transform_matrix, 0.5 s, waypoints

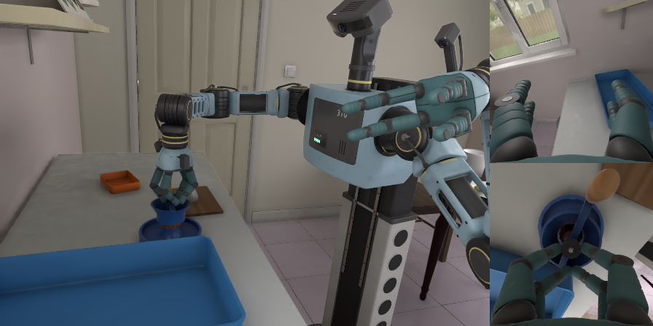R 532 -56 125, 0 0 -100, -97 -25 0, 24, tips 18 -20 130, 19 20 130, -19 7 126, -19 -7 126. L 413 439 423, 97 0 -22, -6 -96 -26, 112, tips 19 66 131, 19 -66 131, -19 -66 131, -19 66 131. Base. Camera 757 735 495, -44 -84 -31, -89 44 7
right matrix: 0.252 -0.968 -0.002 0.532 -0.968 -0.252 0.001 -0.056 -0.001 0.002 -1.000 0.125; gripper: 0.024; thumb: 0.018 -0.020 0.130; index: 0.019 0.020 0.130; middle: -0.019 0.007 0.126; ring: -0.019 -0.007 0.126
left matrix: 0.215 -0.057 0.975 0.413 -0.266 -0.964 0.002 0.439 0.940 -0.259 -0.222 0.423; gripper: 0.112; thumb: 0.019 0.066 0.131; index: 0.019 -0.066 0.131; middle: -0.019 -0.066 0.131; ring: -0.019 0.066 0.131
base: 0.000 0.000 0.000

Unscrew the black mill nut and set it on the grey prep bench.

right matrix: 0.295 -0.955 -0.005 0.529 -0.955 -0.295 0.000 -0.056 -0.002 0.004 -1.000 0.125; gripper: 0.031; thumb: 0.018 -0.024 0.130; index: 0.019 0.025 0.131; middle: -0.019 0.022 0.130; ring: -0.019 -0.021 0.130
left matrix: 0.214 -0.057 0.975 0.414 -0.266 -0.964 0.002 0.439 0.940 -0.260 -0.222 0.423
